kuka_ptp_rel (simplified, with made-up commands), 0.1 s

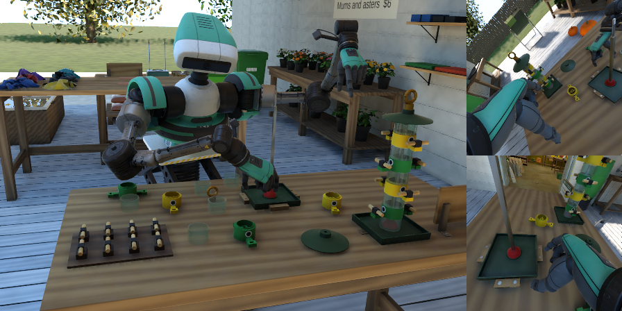R joints 79 34 -49 90 90 -75 2, 575 -35 77, -33 28 -90, 64 77 0, 49, tips 15 3 124, 15 90 126, 6 44 74, -9 40 66, -21 39 60. L joints 106 53 -32 89 83 -107 3, 557 301 340, 0 -1 -100, -88 48 0, 72, tips 15 12 123, 15 -106 124, 6 -43 74, -10 -40 66, -21 -39 60. Torso joints 101. Base. Camera 1486 -736 546, -79 52 -31, 54 84 3

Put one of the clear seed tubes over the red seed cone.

R: PTP_REL {A1 -1.00, A2 3.17, A3 1.49, A4 0.41, A5 0.41, A6 0.51, A7 0.42}
L: PTP_REL {A1 0.11, A2 -0.05, A3 -0.01, A4 -0.09, A5 -0.02, A6 -0.06, A7 -0.02}
L: GRIP(71.5)
